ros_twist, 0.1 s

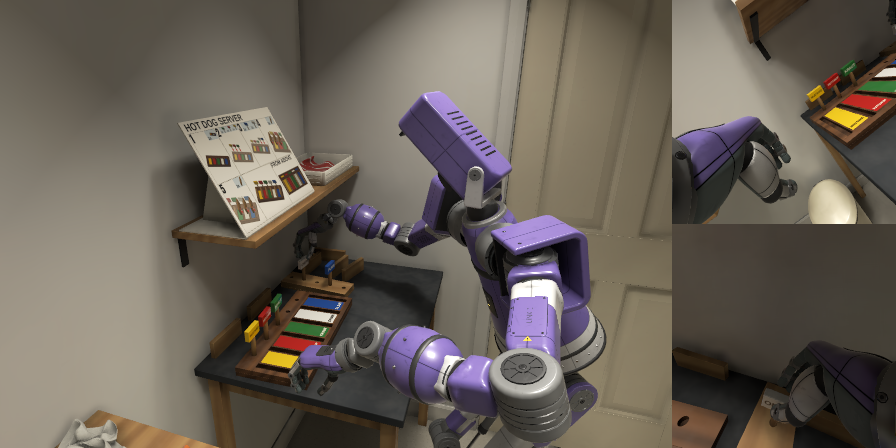R 501 -578 132, 21 28 -94, 85 -52 3, 27, tips 15 26 125, 21 68 126, 3 68 126, -13 68 122. L 505 147 142, 22 -13 -97, -84 48 -26, 25, tips 15 -27 124, 21 -67 125, 4 -67 126, -13 -67 122. Base. Camera 523 907 792, -9 -94 -34, -99 11 -2

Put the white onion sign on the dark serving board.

right_twist: {linear: {x: 0.000, y: 0.000, z: -0.038}, angular: {x: 0.00, y: 0.00, z: 0.00}}
right_gripper: {position: 0.027}
right_thumb: {thumb_x: 0.000, thumb_y: 0.000, thumb_z: 0.000}
right_index: {index_x: 0.000, index_y: 0.000, index_z: 0.000}
right_middle: {middle_x: 0.000, middle_y: 0.000, middle_z: 0.000}
right_ring: {ring_x: 0.000, ring_y: 0.000, ring_z: 0.000}
left_twist: {linear: {x: 0.000, y: 0.000, z: 0.000}, angular: {x: 0.00, y: 0.00, z: 0.00}}
left_gripper: {position: 0.025}
left_thumb: {thumb_x: 0.000, thumb_y: 0.000, thumb_z: 0.000}
left_index: {index_x: 0.000, index_y: 0.000, index_z: 0.000}
left_middle: {middle_x: 0.000, middle_y: 0.000, middle_z: 0.000}
left_ring: {ring_x: 0.000, ring_y: 0.000, ring_z: 0.000}
cmd_vel: {linear: {x: 0.000, y: 0.000}, angular: {z: 0.00}}
